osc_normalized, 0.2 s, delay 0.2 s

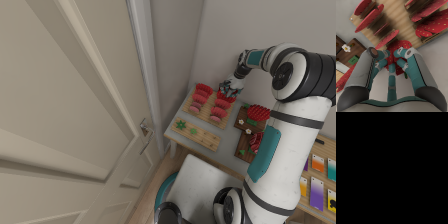R 641 154 141, 0 0 -100, 100 -1 0, 25, tips 0 -21 147, 20 -6 147, 12 17 147, -12 17 147, -20 -6 147. Base. Camera 2 220 831, 44 24 -87, 48 -88 0

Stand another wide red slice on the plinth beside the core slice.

[-0.001, 0.002, -0.002, 0.000, 0.000, 0.000, 0.68, 0.000, 0.000, 0.000, 0.000, 0.000, 0.000, 0.000, 0.000, 0.000, 0.000, 0.000, 0.000, 0.000, 0.000, 0.000, 0.000, 0.000, 0.000]
